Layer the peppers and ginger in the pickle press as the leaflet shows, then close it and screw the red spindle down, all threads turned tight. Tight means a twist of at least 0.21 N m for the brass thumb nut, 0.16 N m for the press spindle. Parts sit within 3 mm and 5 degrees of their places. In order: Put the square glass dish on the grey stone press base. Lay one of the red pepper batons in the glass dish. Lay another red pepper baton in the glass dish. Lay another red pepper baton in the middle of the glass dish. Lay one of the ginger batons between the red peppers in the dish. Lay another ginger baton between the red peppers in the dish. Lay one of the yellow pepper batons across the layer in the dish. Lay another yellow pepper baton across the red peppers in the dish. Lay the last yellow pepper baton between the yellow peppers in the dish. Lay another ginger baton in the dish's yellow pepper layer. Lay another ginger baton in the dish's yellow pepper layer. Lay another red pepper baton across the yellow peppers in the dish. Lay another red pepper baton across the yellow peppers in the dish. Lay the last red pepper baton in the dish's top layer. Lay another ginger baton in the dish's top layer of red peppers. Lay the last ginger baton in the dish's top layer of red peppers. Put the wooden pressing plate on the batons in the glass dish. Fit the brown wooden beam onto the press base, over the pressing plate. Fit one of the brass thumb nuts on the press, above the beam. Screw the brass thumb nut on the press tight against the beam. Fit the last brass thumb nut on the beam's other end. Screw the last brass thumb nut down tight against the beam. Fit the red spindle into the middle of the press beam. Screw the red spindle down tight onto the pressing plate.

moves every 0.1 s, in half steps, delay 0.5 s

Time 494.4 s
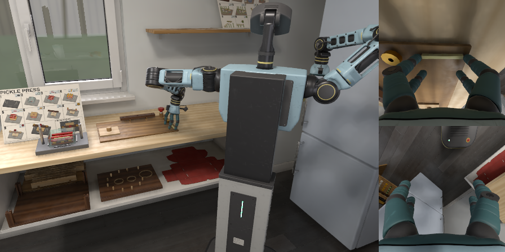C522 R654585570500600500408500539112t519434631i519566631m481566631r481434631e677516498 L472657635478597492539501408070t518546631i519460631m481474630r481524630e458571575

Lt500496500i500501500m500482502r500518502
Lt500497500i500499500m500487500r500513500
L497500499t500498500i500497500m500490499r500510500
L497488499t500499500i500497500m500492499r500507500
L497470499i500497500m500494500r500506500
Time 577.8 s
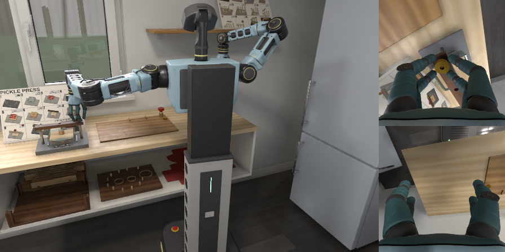C522 R550585654500600500403500477112t519434631i519566631m481566631r481434631e611516609 L353628587500600500508500400021t518519631i519482631m481482631r481519631e397576525

Lt500495500i500505500m500505500r500495500
Lt500495500i500505500m500505500r500495500
Li500505500m500505500r500495500
Lt500495500i500505500m500505500r500500499
Lt500499500i500502499m500501499r500498499
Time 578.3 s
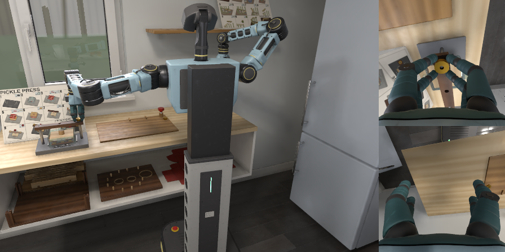C522 R550585654500600500403500477112t519434631i519566631m481566631r481434631e611516609 L353627587500600500521500402012t518514631i519486631m481486631r481514631e397576525

Lt500496498i500507497m500507497r500491496
Lt500493496i500512494m500512494r500484494
L503498497500508500500i500511495r500486495
L503498497500546500500i500508496e503506497
L504498499500590500500i500507497r500492497
L504496499500626500500i500509496m500510496r500491496
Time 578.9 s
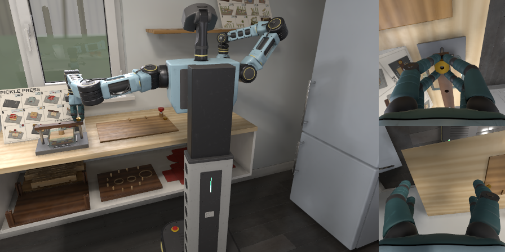C522 R550585654500600500403500477112t519434631i519566631m481566631r481434631e611516609 L353627587500600500521500402003t518509631i519490631m481490631r481512631e397576525

L504496499500646500500t500495498i500510495m500510495r500490495e500498500
L503496497500652500500t500493497i500512494m500512494r500488494
L504496499502656499500i500513494m500513494r500486494
L503496497500656500500t499493497e500500500
L503496497500658500500t499493497r500487494
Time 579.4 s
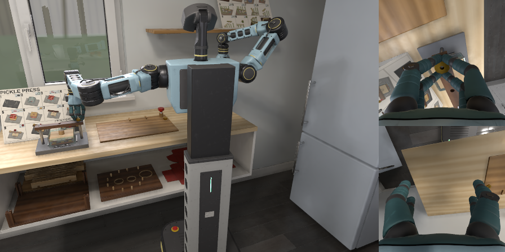C522 R549585654500600500403500477112t519434631i519566631m481566631r481434631e611516609 L353628587500600500487500401000t519507629i519494630m481493630r481507630e397576525

L503496497501658502500m500512494
L503496497500658500500e501496497
L503496497500656500500
L502496499500656500500e500498500
L502496499500656500500
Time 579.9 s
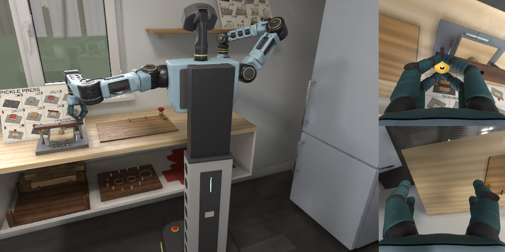C522 R550585654500600500403500477112t519434631i519566631m481566631r481434631e611516609 L353628587500600500410500457000t519506629i519494630m481495629r481505630e397575524

L502496499502658499500e500500500
L502496499502658499500
L502496499502658499500
L502496499501658502500e501496497
L504496499501656502500
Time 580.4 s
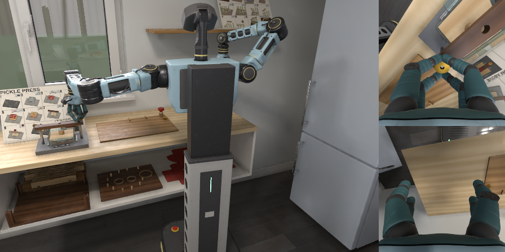C522 R549585654500600500403500477112t519434631i519566631m481566631r481434631e611516609 L353628587501600500411501546000t519506629i519494630m481495629r481505630e397574524

L504496499501656502500e501498497
L504496499500656500500
L504496499500658500500e500500500
L504496499500658500500
L504496499500658500500
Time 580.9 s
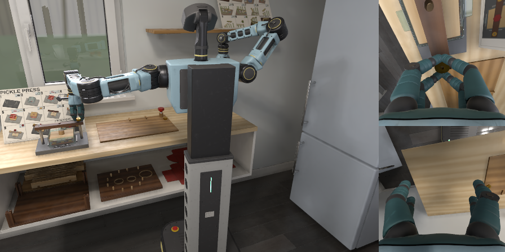C522 R549585654500600500403500477112t519434631i519566631m481566631r481434631e611516609 L353628587500600500504500600000t519505629i519494630m481495629r481505630e397573524

L504494499500658500500e500498500
L504494499500656500500
L504494499500656500500e500502500
L504496499500656500500t499493497i500513493m500512494
L504494499500650500500
